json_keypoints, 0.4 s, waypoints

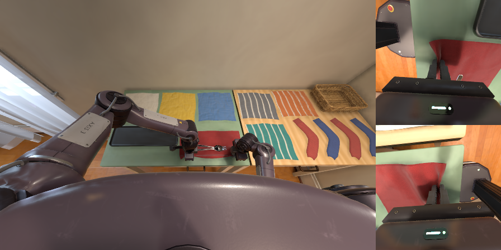R 340 -282 793, 0 0 -100, -100 -1 0, 8. L 339 -8 793, -1 0 -100, 100 0 -1, 8. Base. Head 0 60. Camera 119 -1 1548, 50 0 -87, 0 -100 0
{"right": {"points": [340.3, -281.9, 913.4, 353.9, -281.9, 793.3, 325.9, -282.2, 793.4]}, "left": {"points": [339.7, -7.6, 913.5, 352.9, -7.9, 793.4, 325.0, -8.0, 793.6]}, "base": [0.0, 0.0, 0.000], "head": [0.001, 1.051]}

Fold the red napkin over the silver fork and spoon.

{"right": {"points": [344.1, -283.1, 922.9, 358.0, -282.7, 802.9, 329.7, -283.0, 803.0]}, "left": {"points": [344.4, -6.3, 923.5, 357.7, -6.5, 803.4, 329.5, -6.6, 803.6]}, "base": [0.1, 0.0, 0.000], "head": [0.001, 1.049]}
